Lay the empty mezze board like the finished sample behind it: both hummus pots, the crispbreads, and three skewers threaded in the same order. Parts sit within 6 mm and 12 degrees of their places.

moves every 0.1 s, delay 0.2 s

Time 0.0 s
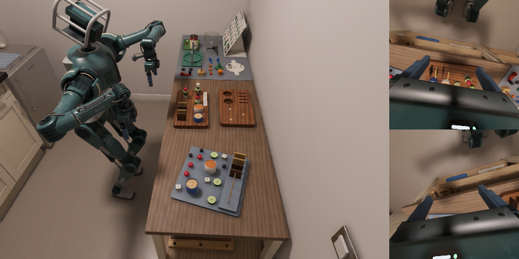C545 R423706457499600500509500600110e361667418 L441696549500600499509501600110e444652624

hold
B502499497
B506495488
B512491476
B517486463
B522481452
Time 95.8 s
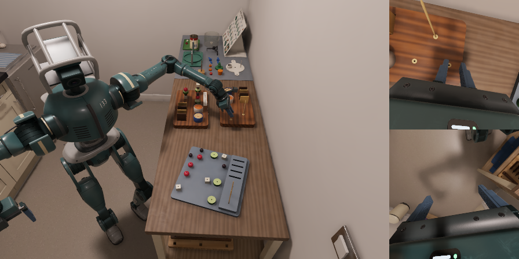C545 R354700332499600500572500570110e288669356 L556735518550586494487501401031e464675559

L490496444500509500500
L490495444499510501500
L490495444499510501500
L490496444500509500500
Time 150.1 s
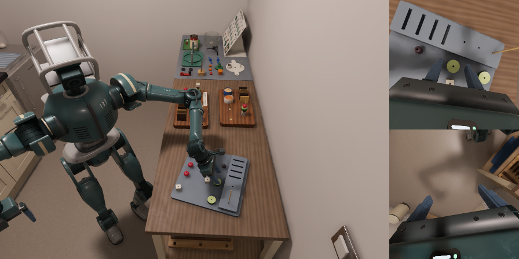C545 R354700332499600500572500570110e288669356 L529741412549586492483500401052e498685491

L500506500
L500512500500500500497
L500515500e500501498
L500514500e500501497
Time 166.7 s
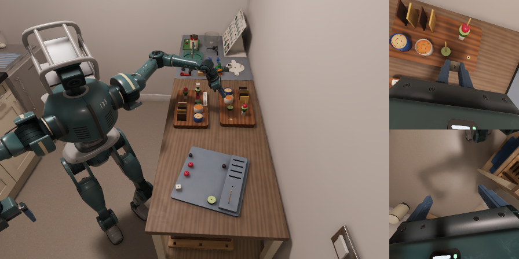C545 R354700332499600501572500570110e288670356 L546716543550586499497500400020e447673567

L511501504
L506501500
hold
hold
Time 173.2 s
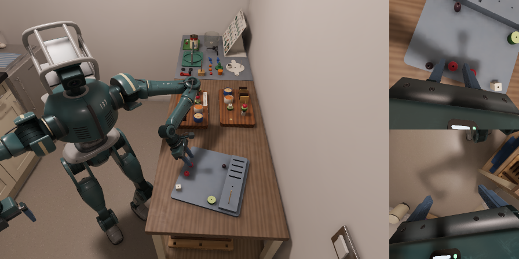C545 R354700332499600500572500570110e288670356 L497741437550586492484500401042e497680510

L500514499500500500497
L500514500
L500511500
L500507500
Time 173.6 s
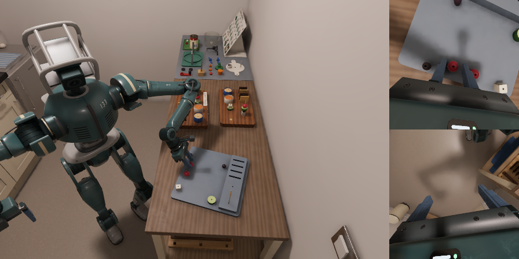C545 R354700332499600500572500570110e288670356 L497747437549587492483500401036e497682510

hold
hold
L500499500500500499497
hold
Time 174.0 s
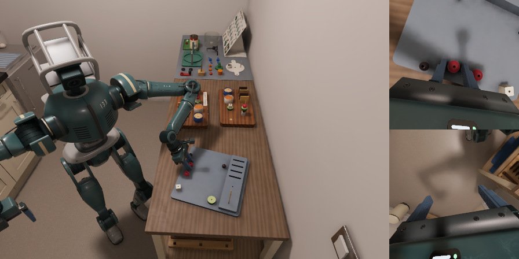C545 R354700332499600500572500570110e288670356 L497750437549587492483500402036e497684509

L500500500500500500500
L500500500500500501497
hold
L500500500500500500497
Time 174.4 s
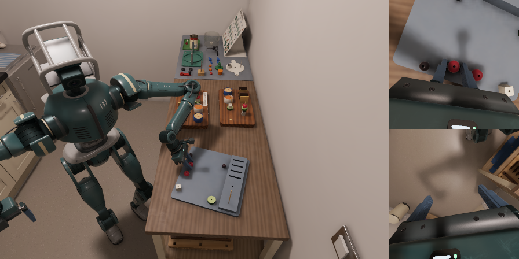C545 R354700332499600500572500570110e288670356 L497750437550586492483500402033e497684509

hold
L500500500500500500497
hold
hold
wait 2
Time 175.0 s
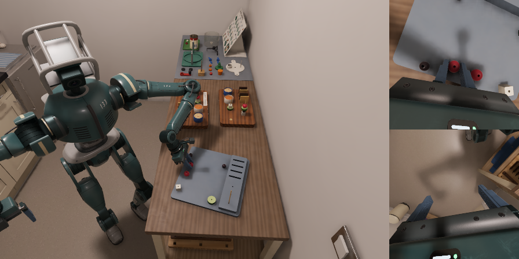C545 R354700332499600500572500570110e288670356 L497750437549587492483500402027e497684509

L501490501
L501480503
L504474511
L509473520500499500500
L514475532
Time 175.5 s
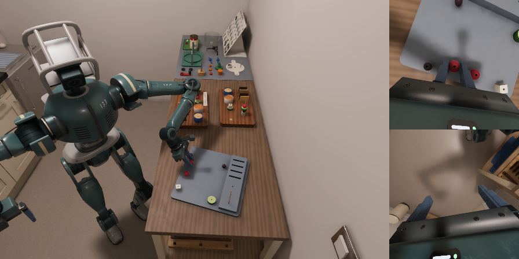C545 R354700332499600500572500570110e288670356 L497744438549587491483500402027e496682511

L517478540500499500500
L519483545500498500500
L520487546
L520490547500498500500
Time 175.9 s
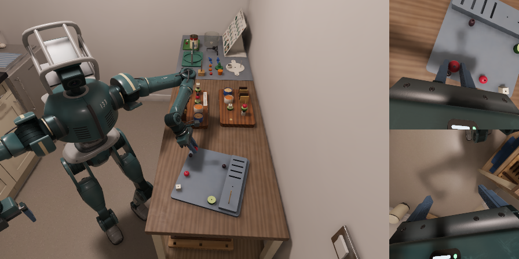C545 R354700332499600501572500570110e288670356 L504734453549587492484500401027e491677527

L520490547
L520491546500498500500
L521491546e463500533
L521492547501498499500e463501528
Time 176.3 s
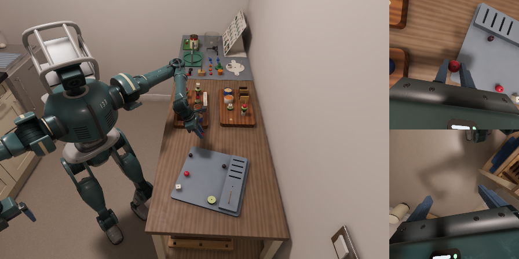C545 R354700332499600501572500570110e288670356 L513729473550587493487500401027e476675549

L521492548e465501523
L521491548500498500500e466501519
L520491547500498500500e470501516
L520491547e475502511
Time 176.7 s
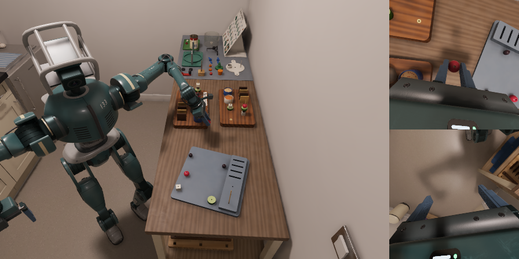C545 R354700332499600500572500570110e288670356 L522725494550586495489500401027e460675561

L521492547501498500500e478502510
L521491547500498500500e484501506
L521491547500498500500e487500505
L520491547e491501503
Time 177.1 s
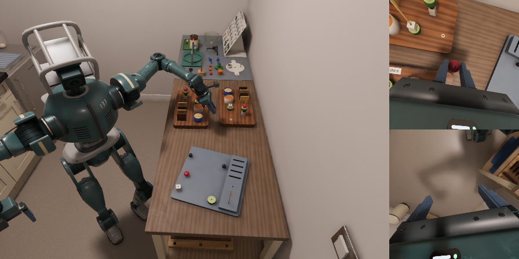C545 R354700332499600500572500570110e288670356 L531721515550587496492500400027e448676567

L521491547501498500500e495501502
L521492546e500500500
L521493543500498499500e503501499
L521494533e509502497
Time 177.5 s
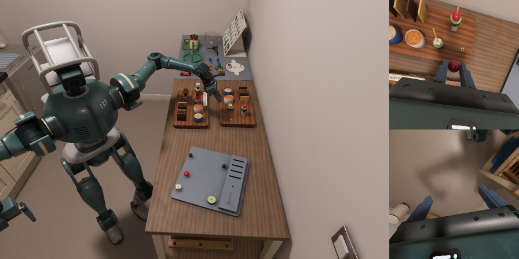C545 R354700332499600500572500570110e288670356 L539718533550587497494500400027e444676568

L520497522
L516500510
L511501503
L505501500
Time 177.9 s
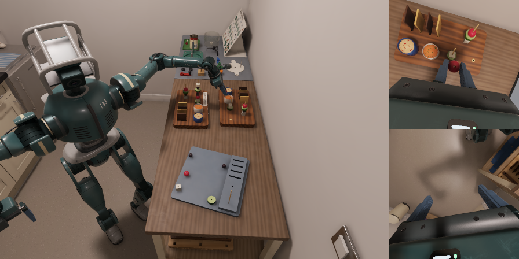C545 R354700332499600500572500570110e288669356 L548716548550586498496500400027e447676567

hold
hold
hold
L507500500
L514500500
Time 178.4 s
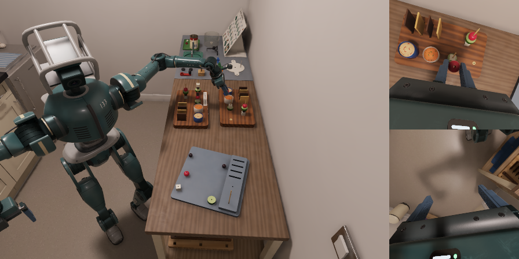C545 R354700332499600500572500570110e288669356 L550716548551586498496500400027e450676566

L519500499
L518501499
L512502499
L506504499
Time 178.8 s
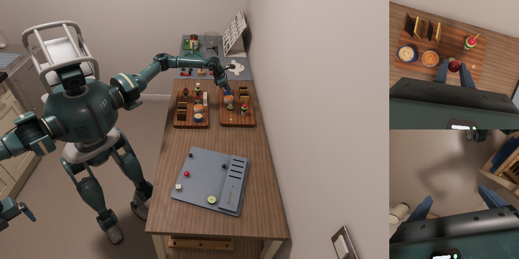C545 R354700332499600500572500570110e288669356 L555716548551586498496500400027e454676564

L502505500
L501505500
L500504500
hold
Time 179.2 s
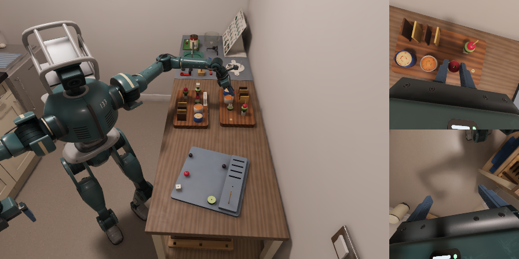C545 R354700332499600500572500570110e288669356 L559718548551586498496500400027e457675563

hold
hold
L500508500
L499517500
